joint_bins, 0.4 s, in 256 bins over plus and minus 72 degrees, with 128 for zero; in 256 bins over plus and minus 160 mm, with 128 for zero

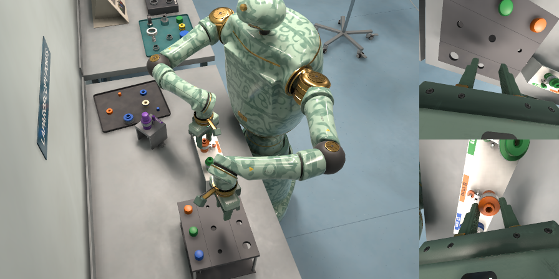R joints 86 6 -84 104 -144 121 136, 381 43 136, 0 1 -100, 99 16 0, 38. L joints 110 56 -95 87 134 -116 -124, 538 362 231, 0 0 -100, -23 -97 0, 40. Torso joints 283. Base. Camera 920 810 1254, -38 -52 -76, -80 59 0

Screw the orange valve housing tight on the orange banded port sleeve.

128 128 128 128 129 128 127 116 128 128 128 128 128 128 128 92 128 128 128 128
